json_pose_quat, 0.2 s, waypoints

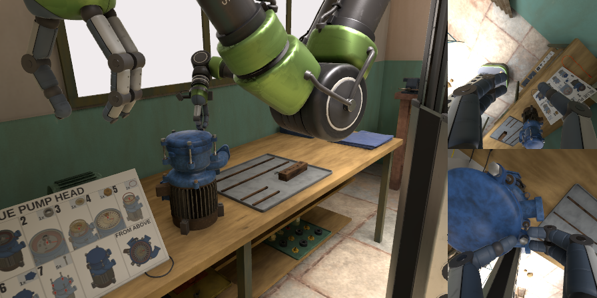R 566 -236 313, 1 10 -99, 6 -99 -10, 16, tips 0 -17 129, 12 16 131, -12 16 131. L 474 509 538, 0 0 -100, 100 -6 0, 50, tips 0 34 145, 12 -33 147, -12 -33 146. Base. Camera 264 814 592, 20 -93 -31, -98 -19 -4
{"right": {"position": [0.566, -0.236, 0.313], "rotation": [0.052, -0.998, -0.032, -0.007], "gripper": 0.016, "thumb": [0.000, -0.017, 0.129], "index": [0.012, 0.016, 0.131], "middle": [-0.012, 0.016, 0.131]}, "left": {"position": [0.474, 0.509, 0.538], "rotation": [0.003, 0.729, 0.684, 0.000], "gripper": 0.050, "thumb": [0.000, 0.034, 0.145], "index": [0.012, -0.033, 0.147], "middle": [-0.012, -0.033, 0.146]}, "base": [0.000, 0.000, 0.000]}

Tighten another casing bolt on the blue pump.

{"right": {"position": [0.567, -0.235, 0.313], "gripper": 0.010, "thumb": [0.000, -0.012, 0.129], "index": [0.012, 0.011, 0.131], "middle": [-0.012, 0.011, 0.131]}, "left": {"rotation": [0.003, 0.729, 0.684, -0.001], "thumb": [0.000, 0.035, 0.146]}}
